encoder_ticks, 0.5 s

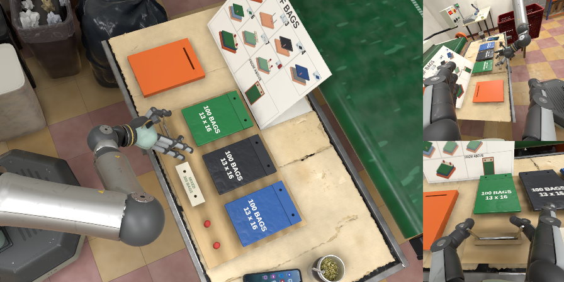R joints 92 45 -144 123 24 -74 -162, 578 -226 852, 86 -10 -49, -13 -99 -2, 65, tips 0 -45 145, 23 90 139, 0 38 147, -23 90 139. L joints 72 56 -52 94 -65 41 121, 567 139 1128, 2 -91 -41, -93 14 -35, 126, tips 0 76 145, 23 -74 147, 0 -74 147, -23 -74 147. Torso joints 701. Base. Camera 281 -617 2013, 29 24 -93, 82 -56 12
3095,2560,415,3442,2321,1209,201,65,0,-45,145,23,90,139,0,38,147,-23,90,139,2873,2683,1454,3120,1303,2512,3427,126,0,76,145,23,-74,147,0,-74,147,-23,-74,147,701,0,0,2048

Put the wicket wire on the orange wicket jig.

2852,2669,909,3461,1839,1208,319,51,0,-42,145,23,95,135,0,33,146,-23,95,135,2873,2682,1454,3119,1302,2512,3426,126,0,76,145,23,-74,147,0,-74,147,-23,-74,147,701,0,0,2048
